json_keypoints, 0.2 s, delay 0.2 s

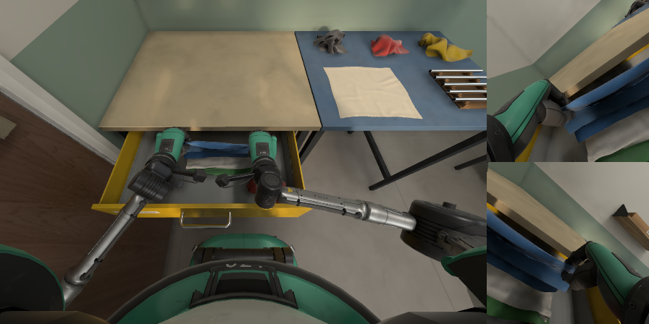R 463 -34 753, 53 1 -85, 85 1 53, 1, tips 16 41 123, 21 55 125, 4 58 125, -13 51 122, -28 53 109. L 472 186 755, 52 0 -85, -85 0 -52, 0, tips 15 -38 125, 21 -52 126, 4 -49 126, -13 -47 122, -28 -49 109. Base. Head 0 50. Camera 163 0 1201, 47 0 -88, 0 -100 0
{"right": {"points": [399.7, -35.9, 854.6, 454.3, -34.3, 747.2, 472.0, -34.2, 758.2], "thumb": [15.9, 40.5, 123.3], "index": [20.9, 55.0, 125.0], "middle": [4.0, 57.6, 125.0], "ring": [-12.5, 51.4, 122.0], "little": [-27.8, 53.2, 109.4]}, "left": {"points": [409.0, 186.5, 857.5, 463.2, 186.0, 750.0, 480.3, 186.0, 760.5], "thumb": [15.1, -37.7, 125.3], "index": [20.8, -51.8, 126.1], "middle": [4.2, -49.2, 125.9], "ring": [-12.6, -47.1, 121.6], "little": [-27.9, -49.3, 109.3]}, "base": [0.0, 0.0, 0.000], "head": [0.001, 0.872]}

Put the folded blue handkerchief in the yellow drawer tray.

{"right": {"points": [411.6, -35.9, 838.5, 469.4, -34.5, 732.8, 486.1, -34.3, 743.9], "thumb": [16.0, 42.4, 122.6], "index": [20.7, 53.4, 124.5], "middle": [4.0, 58.1, 125.0], "ring": [-12.5, 51.3, 122.0]}, "left": {"points": [421.0, 186.1, 841.3, 478.4, 185.5, 735.5, 495.2, 185.5, 746.5], "thumb": [15.8, -48.2, 122.1], "index": [20.4, -45.7, 124.0], "middle": [3.9, -46.1, 124.0], "ring": [-12.6, -47.3, 121.6], "little": [-28.0, -49.7, 109.3]}}
